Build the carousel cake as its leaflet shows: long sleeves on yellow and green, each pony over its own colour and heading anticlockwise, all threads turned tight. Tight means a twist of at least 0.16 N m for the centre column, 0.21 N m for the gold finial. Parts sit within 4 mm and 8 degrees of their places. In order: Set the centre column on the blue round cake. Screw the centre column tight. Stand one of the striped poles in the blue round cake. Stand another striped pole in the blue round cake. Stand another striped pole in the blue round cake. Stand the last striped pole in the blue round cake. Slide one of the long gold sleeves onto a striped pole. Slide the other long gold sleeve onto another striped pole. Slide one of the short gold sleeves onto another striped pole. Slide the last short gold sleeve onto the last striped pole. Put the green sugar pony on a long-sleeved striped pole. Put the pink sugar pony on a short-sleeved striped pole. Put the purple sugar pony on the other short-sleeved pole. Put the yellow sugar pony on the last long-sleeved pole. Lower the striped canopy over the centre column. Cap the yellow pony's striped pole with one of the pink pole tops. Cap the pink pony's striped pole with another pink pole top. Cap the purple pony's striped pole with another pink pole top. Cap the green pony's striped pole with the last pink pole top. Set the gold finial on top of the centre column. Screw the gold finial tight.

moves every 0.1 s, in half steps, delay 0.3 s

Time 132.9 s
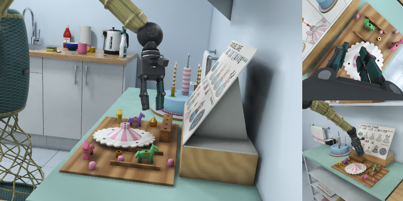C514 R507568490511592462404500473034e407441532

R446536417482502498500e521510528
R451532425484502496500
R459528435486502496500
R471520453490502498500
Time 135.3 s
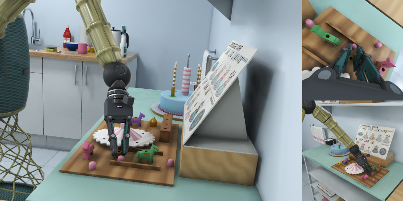C514 R487591460512582444403499477016e420452543

R500490502
R500472502
R500460502
R498458500
R500464498
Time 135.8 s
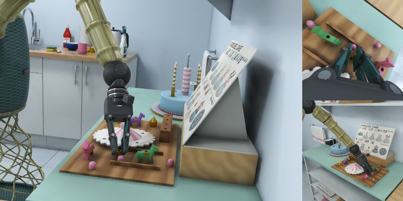C514 R487589460513582444403499477016e419450543

R500472500
R500482500
hold
hold
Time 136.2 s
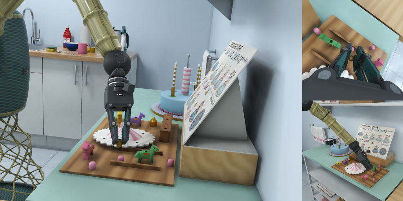C514 R487582460513582444403499477016e414446541

R500500502
hold
hold
R509490528500492500500e490488506
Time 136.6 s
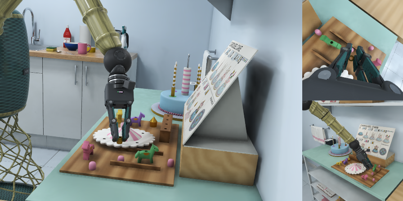C514 R487580460512582444403499477016e413445541

R517482556500484500500
R522470582500478500500
R524468596500474500500
R528468599500470500500e467470537
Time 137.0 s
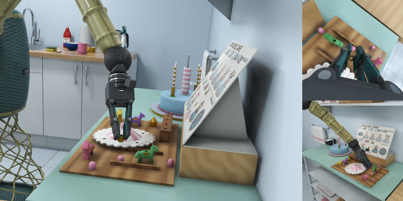C514 R489578466516582445404499471016e411442544

R530468599502470500500
R528466597502472500500
R528468599502472500500
R530468601500470500500e468476513
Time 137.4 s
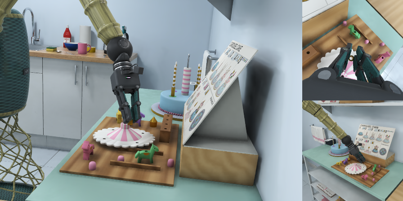C514 R494572484526582449411499454016e407438552

R528468599500470500500
R528468597502470500500
R528468599502470500500
R530468601502472500500e474484493
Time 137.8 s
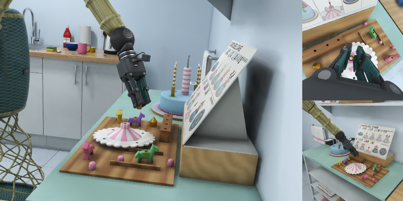C514 R502564509537582457425499434016e398431558

R528468599500472500500e478488486
R528466599500470500500
R528468599502470500500
R530468599502470500500
